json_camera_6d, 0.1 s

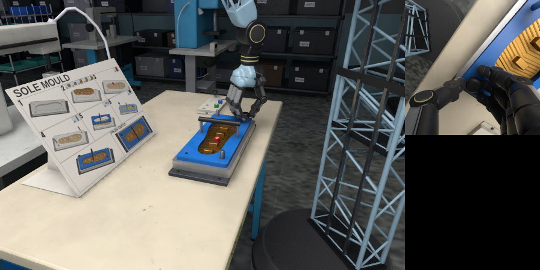R 159 -81 1087, 0 91 42, -96 12 -26, 26, tips 0 -24 175, 30 16 177, 0 25 179, -30 19 177. Camera 454, 0 -91 -42
{"arm": {"position": [0.159, -0.081, 1.087], "rotation": [0.289, 0.403, -0.868, -0.957, 0.124, -0.261], "gripper": 0.026, "thumb": [0.000, -0.024, 0.175], "index": [0.030, 0.016, 0.177], "middle": [0.000, 0.025, 0.179], "ring": [-0.030, 0.019, 0.177]}}

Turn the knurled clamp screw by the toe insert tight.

{"arm": {"position": [0.158, -0.082, 1.088], "rotation": [-0.236, 0.408, -0.882, -0.972, -0.094, 0.216], "gripper": 0.011, "thumb": [0.000, -0.021, 0.174], "index": [0.030, 0.018, 0.177], "middle": [0.000, 0.019, 0.177], "ring": [-0.030, 0.020, 0.177]}}
